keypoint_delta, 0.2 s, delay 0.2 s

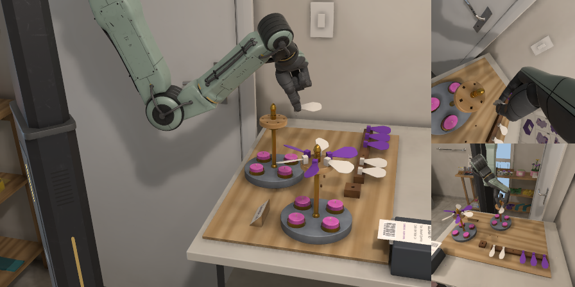R 188 549 1413, 27 96 -5, 19 -1 98, 0, tips 19 42 148, 22 68 150, 8 54 76, -13 51 67. Base. Camera 1622, -3 42 91, 100 6 0

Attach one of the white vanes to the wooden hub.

R467500492501500506499501498t501509497i502492498m500499500r500499501 B500500500
